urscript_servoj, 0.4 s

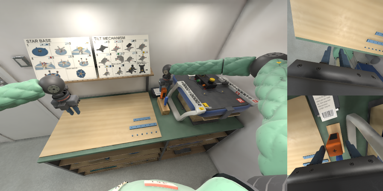R joints 95 45 -114 96 91 -70 47, 814 -270 950, 0 0 -100, 6 -100 0, 66. L joints 84 78 -90 134 85 -87 60, 536 371 1059, 0 0 -100, 6 -100 0, 26. Torso joints 770. Base. Head -6 43. Camera 146 -6 1534, 72 -7 -69, -10 -100 0
servoj([1.6530, 0.7918, -1.9810, 1.6756, 1.5870, -1.2139, 0.8139]) # right
rq_move(102) # right
servoj([1.4679, 1.3597, -1.5702, 2.3414, 1.4791, -1.5127, 1.0471]) # left
rq_move(195) # left
set_torso([0.770])
set_base([0.000, 0.000, 0.0000])
set_head([-0.0999, 0.7493])

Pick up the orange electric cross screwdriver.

servoj([1.5976, 0.7800, -1.9830, 1.6508, 1.5488, -1.1728, 0.8172]) # right
servoj([1.4676, 1.3612, -1.5704, 2.3433, 1.4783, -1.5119, 1.0473]) # left
